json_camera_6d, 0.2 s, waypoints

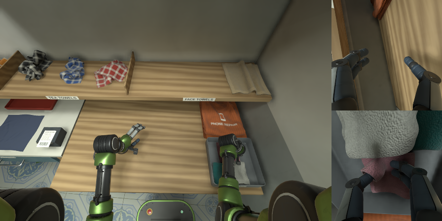R 401 284 938, 8 58 81, -100 3 7, 18, tips 0 -19 145, 12 16 146, -12 17 147. L -142 126 815, 50 -29 82, -28 83 47, 79, tips 0 49 146, 12 -48 147, -12 -47 147. Base. Head 0 54. Camera 968, 0 -58 -81
{"right": {"position": [0.401, 0.284, 0.938], "rotation": [-0.014, 0.815, -0.580, -0.997, 0.034, 0.072], "gripper": 0.018, "thumb": [0.000, -0.019, 0.145], "index": [0.012, 0.016, 0.146], "middle": [-0.012, 0.017, 0.147]}, "left": {"position": [-0.142, 0.126, 0.815], "rotation": [0.820, 0.467, -0.330, -0.285, 0.834, 0.472], "gripper": 0.079, "thumb": [0.000, 0.049, 0.146], "index": [0.012, -0.048, 0.147], "middle": [-0.012, -0.047, 0.147]}, "base": [0.000, 0.000, 0.000], "head": [-0.001, 0.951]}

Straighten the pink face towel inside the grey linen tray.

{"right": {"position": [0.401, 0.285, 0.937], "rotation": [-0.014, 0.814, -0.580, -0.997, 0.035, 0.073], "gripper": 0.020, "thumb": [0.000, -0.019, 0.145], "index": [0.012, 0.017, 0.147], "middle": [-0.012, 0.018, 0.147]}, "left": {"position": [-0.142, 0.126, 0.815], "rotation": [0.820, 0.467, -0.330, -0.285, 0.834, 0.472], "gripper": 0.080, "thumb": [0.000, 0.049, 0.146], "index": [0.012, -0.048, 0.147], "middle": [-0.012, -0.048, 0.147]}, "base": [0.000, 0.000, 0.000], "head": [0.000, 0.951]}
